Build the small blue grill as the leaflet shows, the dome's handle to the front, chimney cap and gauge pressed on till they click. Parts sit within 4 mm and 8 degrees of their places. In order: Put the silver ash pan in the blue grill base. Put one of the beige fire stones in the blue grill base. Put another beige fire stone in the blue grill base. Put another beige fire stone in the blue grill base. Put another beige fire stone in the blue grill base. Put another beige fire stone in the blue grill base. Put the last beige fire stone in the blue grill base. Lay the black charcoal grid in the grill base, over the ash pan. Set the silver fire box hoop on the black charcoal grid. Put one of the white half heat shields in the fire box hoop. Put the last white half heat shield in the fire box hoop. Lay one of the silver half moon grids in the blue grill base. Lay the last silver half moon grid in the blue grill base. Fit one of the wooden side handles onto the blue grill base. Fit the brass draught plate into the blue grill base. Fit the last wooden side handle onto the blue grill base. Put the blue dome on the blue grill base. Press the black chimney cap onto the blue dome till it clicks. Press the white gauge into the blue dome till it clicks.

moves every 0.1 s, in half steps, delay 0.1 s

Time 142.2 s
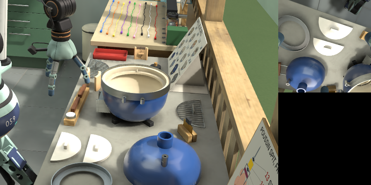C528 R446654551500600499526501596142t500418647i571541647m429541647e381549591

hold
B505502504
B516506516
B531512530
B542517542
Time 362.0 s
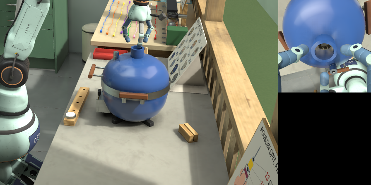C528 R508644632497600499423497437062t500461647i534519646m466519647e424587617

R500500500
hold
B500501500
B500504500
B500509500
B500514500
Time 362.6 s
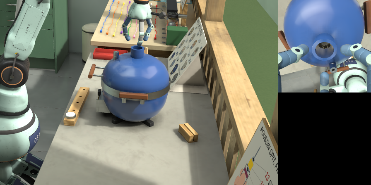C528 R508643632497600499423497437062t500461647i534519646m466519647e424587617

B501519500
B501523500
B501526501
B501529501
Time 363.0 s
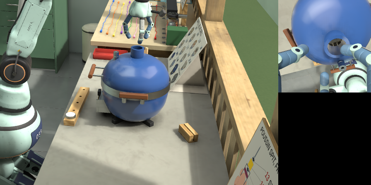C528 R509643640497600499423497437062t500461647i534519646m466519647e425587625

B501532500
B501535500
B501536501
B501537501
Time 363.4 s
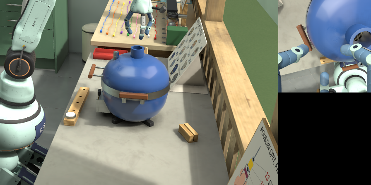C528 R510643654497600499423497437062t500461647i534519646m466519647e426587639

B502537500
B502537500
B501535500
B501533501
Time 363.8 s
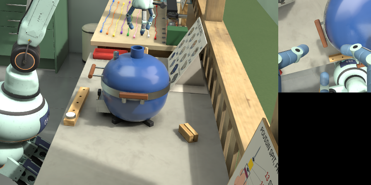C528 R511643671497600499423497436062t500461647i534519646m466519647e427587655

B501531501
B501527500
B501524500
B501520500
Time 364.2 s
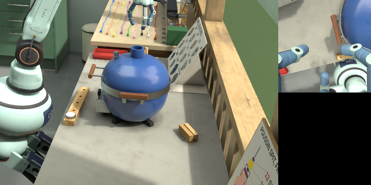C528 R512643684497600499423497436062t500461647i534519646m466519647e428587669

B501516500
B500511500
B500506500
hold
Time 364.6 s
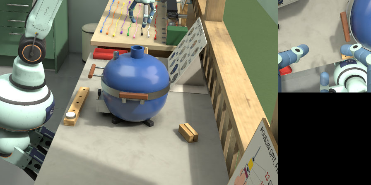C528 R513643692497600499423497436062t500461647i534519646m466519647e429587676

hold
R508490519500498500500t500504500i497498500m503498500
R514478542500494500500t500513500i490494500m511494500
R523472567500490500500t500513500i490494500
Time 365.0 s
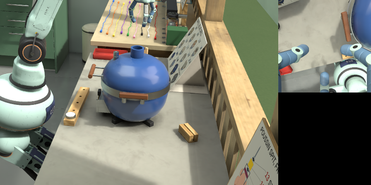C528 R513642693497600499423497436061t500461647i533519646m467519647e430588677

R528478582502490498500t500505500i493496500m507496500
R529502590502490498500t500510496i488493496m512493495
R529534588502488500500t500502500i497498500m503499500
R526562574502490500500t500511496i489494495m512493495
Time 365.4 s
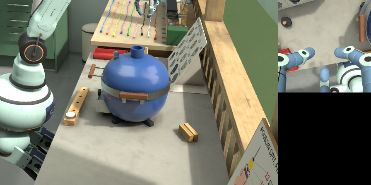C528 R519639710498600499428498430037t500473646i523513646m478513646e439593684

R522580563502492500500t500497501i502501501m497501501
R519588555502494498500t500498501i503502502m497502502
R518590554502494498500i505503503
R518588554502492498500
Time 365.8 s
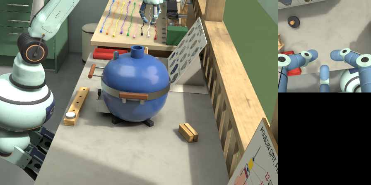C528 R524655725498600499433498426028t500477645i519511645m481511645e445598690

R521590555500492498500
R518588554500494500500
R518588554502494500500
R518586554502494498500
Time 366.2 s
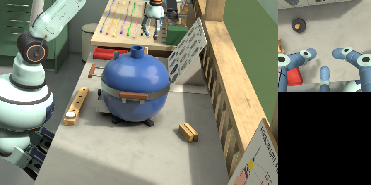C528 R528675737498600499437498422033t500475646i521512646m479513647e452605697

R519588557502492498500
R521588555502492498500
R521590555502494498500
R518584552502494498500
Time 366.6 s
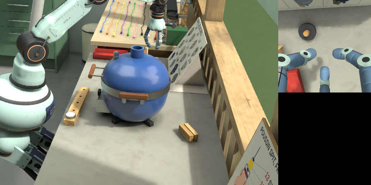C528 R532695749499600499442499419033t500475646i521512646m479513647e459616705

R518580550502494498500
R514562540502494498500
R509544527
R505522513
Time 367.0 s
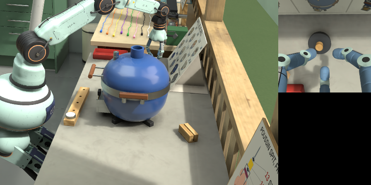C528 R536711759500600500445500416033t500475646i521512646m479513647e465629713

hold
R500500500
hold
hold
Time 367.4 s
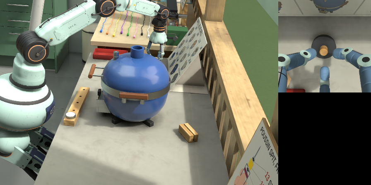C528 R537714761500600500446500416033t500475646i521512646m479513647e465631714

hold
R502500500
hold
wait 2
R498520502t500503499i497498499m504497498
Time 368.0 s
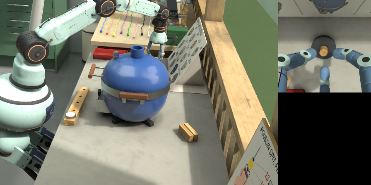C528 R537714761500600500446500416033t500475646i521512646m479513647e465631714

R499538504t500510496i487493494m514492493
R499544504t500504499i495497498m506496498
R498538502t500511496i486492494m514492494
R498524502t500496503i506503504m493504504
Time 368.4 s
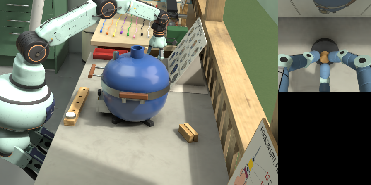C528 R536722762500600500446500416016t500482644i514508643m487507643e466634715

Ri507504504m491505505
Rt500494503i509505504m489506505
R500500500t500497501i504503502m495503502
Rt500505500i496498500m504497500
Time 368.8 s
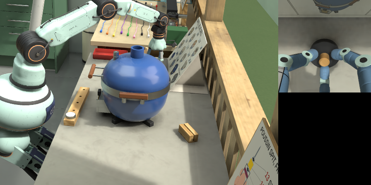C528 R536724762500600500446500416028t500478647i520511647m481511647e467635715

hold
Rt500506499m506497499
R500500500t500506500i495497500m506497500
Rt500501500i496497500
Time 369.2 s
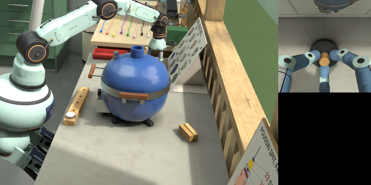C528 R536724762500600500446500416018t500483647i515509647m485508647e467635715

Rt500505498i493496497m507496497
Rt500517490i479487485m521488485
Rt500528482i468482473m531482473
Rt500526483i470483475m529483475
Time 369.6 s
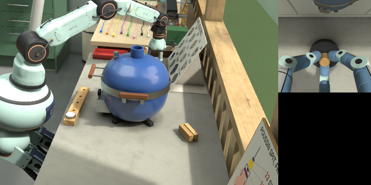C528 R536724762500600500446500416011t500485646i512507646m489506646e467635715

Rt500524486i472484478m526485479
Rt500521488i475485481m524486482
Rt500521487i474484480m525486481
hold
R500496500t500522487
R500476498
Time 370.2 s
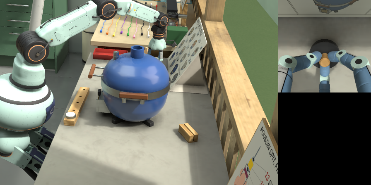C528 R536724762500600500446500416011t500486646i512507646m489506645e467635715

R499452492
R493432473
R488420447t500523485i473482477m526484478
R483416424498500502500t500526483i469480473m530482474
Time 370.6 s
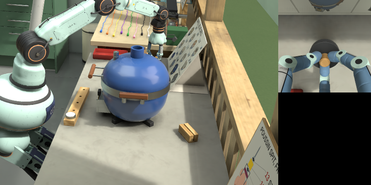C528 R535712758500600500446501416011t500486646i512507646m489506645e465629713

R481420408t500529480i467479469m532481470
R479420398t500530479i465478467m534480468
R478420394
R478418394
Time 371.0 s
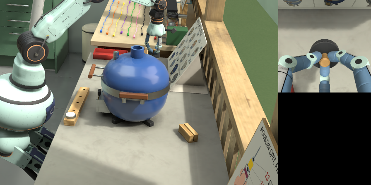C528 R531694737500600500446500416010t500486645i512507645m490506645e457611700

R478418394
R478420396498498500500
R478418396
R478416394
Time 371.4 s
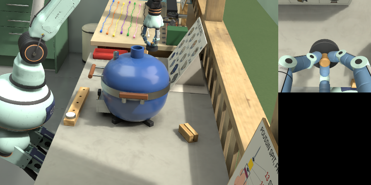C528 R526676714500600500446500416010t500486645i512507645m490506645e446598687

R478416392
R478418392
R478418394
R478416392
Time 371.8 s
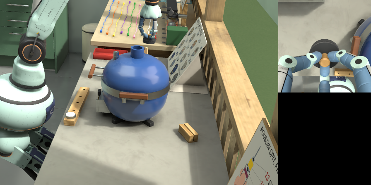C528 R521658691500600500446500416010t500486645i512507645m490506645e436591678

R479416392
R479416392
R480418394
R481424400i466477466m533480469
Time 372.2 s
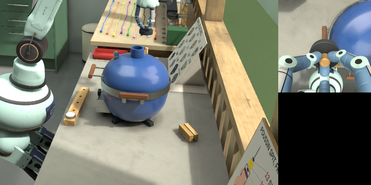C528 R516640668500600500446500416010t500486645i512507645m490506645e430587673

R481432402
R481460402
R481490400
R482526408
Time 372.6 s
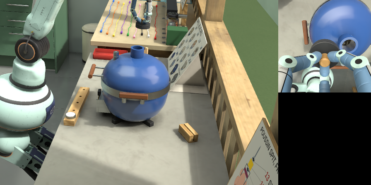C528 R512629646500600500446500416010t500486645i512507645m490506645e430588668

R485554423
R491558453
R496546478
R499526494
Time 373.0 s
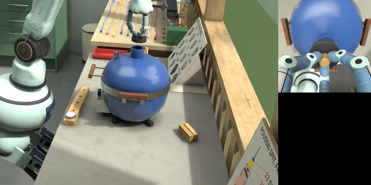C528 R509639632499600500446500416010t500486645i512507645m490506645e429588665

R500508498
hold
R500500500500500498500
hold
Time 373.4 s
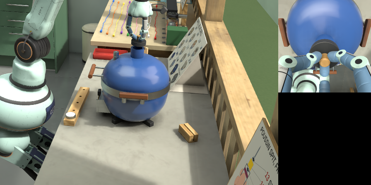C528 R508641631499600499446499416010t500486645i512507645m490506645e428587665

hold
hold
R500504500
R498508500
R498510500
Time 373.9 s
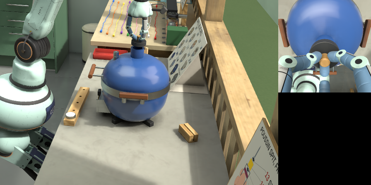C528 R508641631500600499446499416010t500486645i512507645m490506645e428587665

R498510500502500498500
R498512500
R498510498500500498500
R498510498
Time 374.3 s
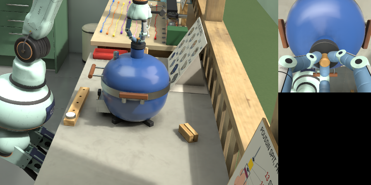C528 R508644631501600500446501416010t500486645i512507645m490506645e427587665

R498510500
R498512500
R500512500
R500510500
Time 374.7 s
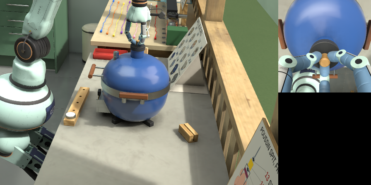C528 R508646631501600500446501416010t500486645i512507645m490506645e426586666

R500510500
R500512500
R502516500
R502520500
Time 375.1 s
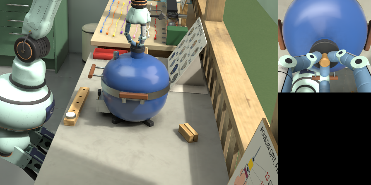C528 R508648631502600500446501416010t500486645i512507645m490506645e426586666

hold
Ri465480467m534480467
R502514500
R502510500
R502506500
R502500500
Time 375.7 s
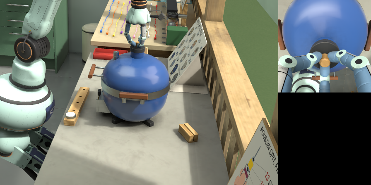C528 R508648631502600500446501416010t500487645i512507645m490506645e426586666

R502496500
R502494500
hold
hold
R500500500
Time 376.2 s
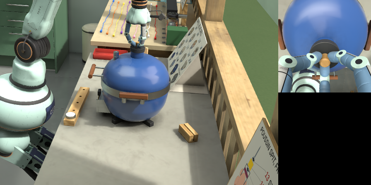C528 R508648631501600500446500416010t500487645i512508645m490506645e426587666

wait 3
Rt500522487i473484479m526485479
Rt500507497i491495496m509495496
Rt500499500i501500500m499500500
Rt500497500i503501500m497501500
Rt500495500i504502500m495503500
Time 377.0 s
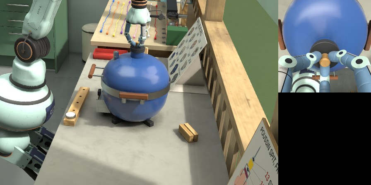C528 R508648631502600500446501416013t500485646i513508646m489507646e426586666

Rt500480500i517509500m482510500
Rt500479500i521512500m477513500
Rt500484501i522512500m477513500
Rt500495500i516509499m482510499
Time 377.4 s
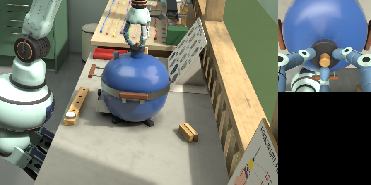C528 R508648631501600500446501416042t500469646i525515646m476514645e426586666

Ri503501501m497502501
Rt500501500i496497501m505497501
Ri493496501
hold
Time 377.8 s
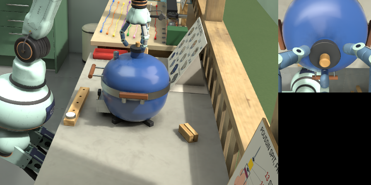C528 R508648631501600500446501416064t500464646i536521646m463521646e426586666

hold
R500494500m501499500
R500476500
R500454498
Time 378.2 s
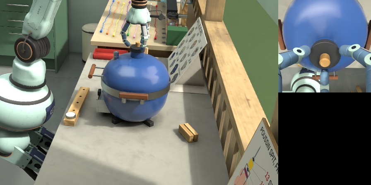C528 R508647631501600500446501416056t500464646i532518647m468518646e426586666

R494436491503500506500
R484428481506500511500
R464436462512500520500
R444458450515500528500
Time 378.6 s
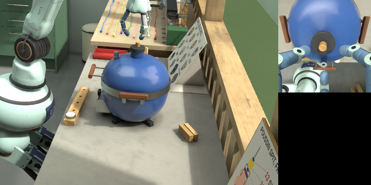C528 R506634629498600502446500416056t500464646i531518647m469518646e429588664

R431504450513502524500
R425542457507502517500
R420562466504502511500
R424572474
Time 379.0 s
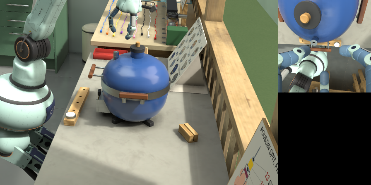C528 R491633619482598511445499417056t500464646i531518647m469518646e430589659

R425572478498502500500
R423568482495502497500
R420570487495500493500
R421570491494500489500
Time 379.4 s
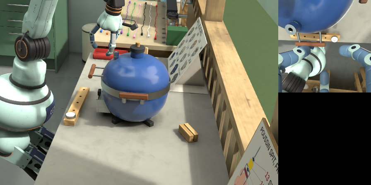C528 R474649614482598511444499417056t500464646i531518647m469518646e419584665

R421570493491502487500
R419572493490502488500
R422570496489500486500
R426574498489500486500
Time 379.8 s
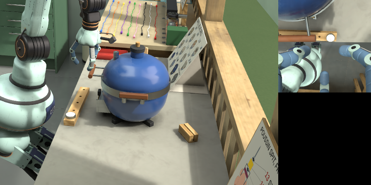C528 R456665612491599506443500418056t500464646i531518647m469518646e409581675

R441584499492502489500
R463594499495502493500
R483602497
R496604499498500498500
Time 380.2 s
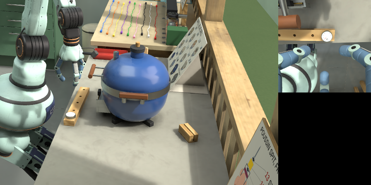C528 R444684612500600501442501418056t500464646i531518647m469518646e406581679

R500602500
R500594500
R500576500
R500552500
